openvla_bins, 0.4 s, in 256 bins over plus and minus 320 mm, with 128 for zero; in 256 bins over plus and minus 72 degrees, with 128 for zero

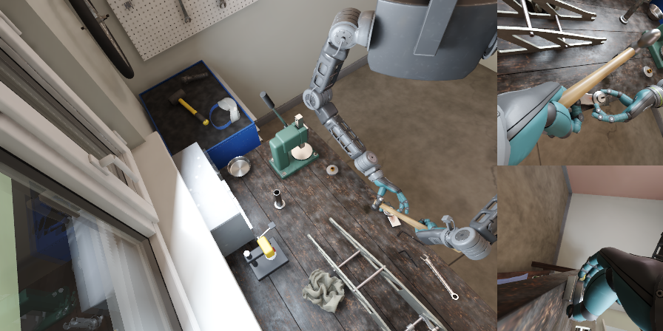R 592 184 1210, -7 100 -1, 93 6 -36, 49, tips 16 16 124, 21 86 125, 4 74 126, -13 107 121. L 653 200 1071, 34 -44 83, 56 -62 -55, 0, tips 9 -66 107, 15 -35 97, 6 -50 67, -10 -36 60. Base. Camera 1243, -20 -52 -83

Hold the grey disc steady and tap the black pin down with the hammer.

128 128 128 128 128 128 144 127 123 128 128 128 128 128 126 128 128 128 128 128 128 128 128 128 128 0 128 128 128 128 128 128 128 128 128 128 128 128 128 128 128
